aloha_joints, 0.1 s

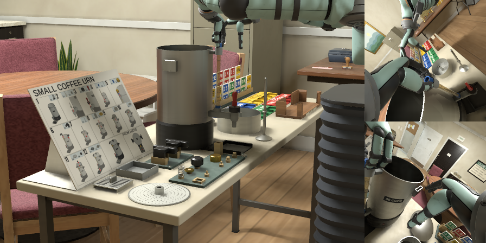R joints 61 52 -47 109 66 -72 80, 553 -93 339, 18 31 -93, 95 20 25, 81, tips 13 -10 103, 18 89 104, 3 90 105. L joints 83 49 -66 85 132 -70 -14, 518 52 349, -2 -7 -100, -16 98 -7, 10, tips 12 -28 104, 20 -50 105, 5 -51 105. Torso joints 309. Base. Camera -260 1742 548, 46 -85 -24, -88 -48 0
[1.453, 0.856, -1.145, 1.480, 2.302, -1.221, -0.237, 0.13, 0.012, -0.028, 0.104, 0.020, -0.050, 0.105, 0.005, -0.051, 0.105, 1.070, 0.903, -0.815, 1.906, 1.145, -1.250, 1.393, 1.00, 0.013, -0.010, 0.103, 0.018, 0.089, 0.104, 0.003, 0.090, 0.105, 0.309, 0.000, 0.000, 0.000]

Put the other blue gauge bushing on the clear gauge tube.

[1.451, 0.856, -1.146, 1.480, 2.302, -1.221, -0.239, 0.13, 0.012, -0.027, 0.104, 0.020, -0.051, 0.105, 0.005, -0.052, 0.105, 1.070, 0.903, -0.815, 1.905, 1.145, -1.251, 1.393, 1.00, 0.013, -0.010, 0.103, 0.018, 0.089, 0.104, 0.003, 0.090, 0.105, 0.309, 0.000, 0.000, 0.000]
